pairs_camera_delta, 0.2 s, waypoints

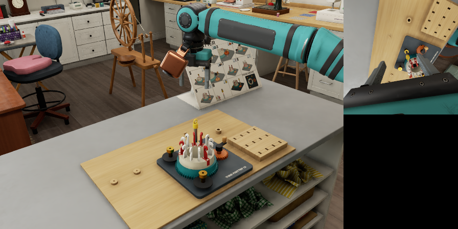R 78 -108 1103, 5 88 47, 93 14 -35, 80. Camera 674, -5 -88 -46

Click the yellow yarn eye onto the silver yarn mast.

done
